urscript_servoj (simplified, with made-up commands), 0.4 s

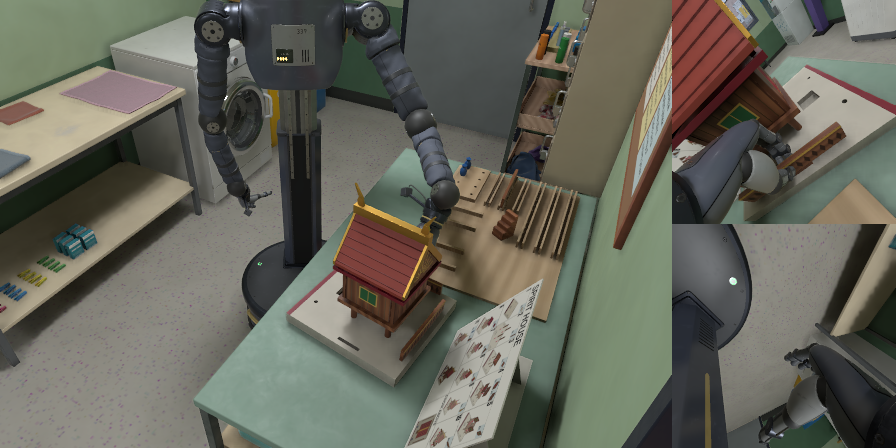R joints -6 13 -99 25 -83 32 -103, -158 -171 557, -63 68 -39, -27 -65 -71, 96, tips 15 -12 123, 21 106 124, 4 106 125, -13 107 122, -28 104 102. L joints 33 27 -18 58 64 -58 -53, 636 293 887, 7 -4 -100, -74 67 -8, 3, tips 16 -35 124, 23 -54 125, 6 -53 124, -10 -43 56, -22 -42 51. Torso joints 843. Base. Camera 1608 55 1821, -78 4 -62, 4 100 1
right: servoj([-0.1083, 0.2290, -1.7221, 0.4292, -1.4544, 0.5537, -1.7922])
right: rq_move(0)
right: set_thumb([0.015, -0.012, 0.123])
right: set_index([0.021, 0.106, 0.124])
right: set_middle([0.004, 0.106, 0.125])
right: set_ring([-0.013, 0.107, 0.122])
right: set_little([-0.028, 0.104, 0.102])
left: servoj([0.5739, 0.4729, -0.3110, 1.0201, 1.1088, -1.0054, -0.9283])
left: rq_move(246)
left: set_thumb([0.016, -0.035, 0.124])
left: set_index([0.023, -0.054, 0.125])
left: set_middle([0.006, -0.053, 0.124])
left: set_ring([-0.010, -0.043, 0.056])
left: set_little([-0.022, -0.042, 0.051])
set_torso([0.843])
set_base([0.000, 0.000, 0.0000])

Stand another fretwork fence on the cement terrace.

right: servoj([-0.1036, 0.2362, -1.7301, 0.4459, -1.4620, 0.5548, -1.7737])
left: servoj([0.5811, 0.4587, -0.3124, 0.9696, 1.1161, -0.9900, -0.9636])
left: rq_move(255)
left: set_thumb([0.017, -0.064, 0.111])
left: set_index([0.020, -0.041, 0.119])
left: set_middle([0.005, -0.039, 0.116])
left: set_ring([-0.010, -0.042, 0.057])
left: set_little([-0.021, -0.042, 0.052])
set_base([0.000, 0.000, 0.0003])
